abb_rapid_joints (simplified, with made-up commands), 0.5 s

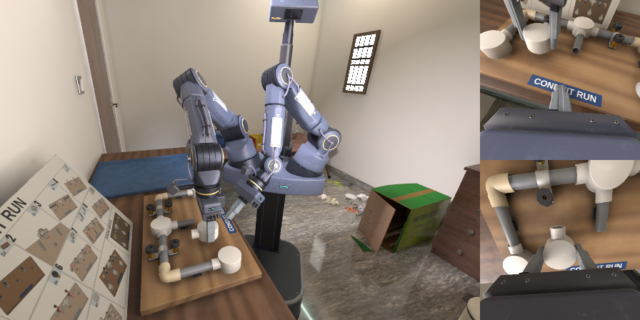R joints 4 51 18 80 -40 60 -91, 555 -146 61, 0 0 -100, -84 -54 0, 59. L joints -65 66 -36 119 -23 -36 33, 436 -112 35, 54 -51 -67, -67 -74 2, 0. Torso joints 533. Base. Camera 1032 40 478, -91 -19 -36, -22 97 4
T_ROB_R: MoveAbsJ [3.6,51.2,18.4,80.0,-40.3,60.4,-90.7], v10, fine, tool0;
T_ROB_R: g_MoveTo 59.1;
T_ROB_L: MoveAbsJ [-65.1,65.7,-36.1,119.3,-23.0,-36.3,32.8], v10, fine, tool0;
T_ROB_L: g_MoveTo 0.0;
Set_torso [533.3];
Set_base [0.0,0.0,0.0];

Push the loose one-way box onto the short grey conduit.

T_ROB_R: MoveAbsJ [6.5,40.0,18.1,100.3,-41.7,51.8,-87.0], v200, fine, tool0;
T_ROB_R: g_MoveTo 49.1;
T_ROB_L: MoveAbsJ [-64.1,67.0,-35.4,118.4,-23.8,-34.6,33.3], v30, fine, tool0;
Set_torso [532.0];
Set_base [0.0,-0.1,0.0];
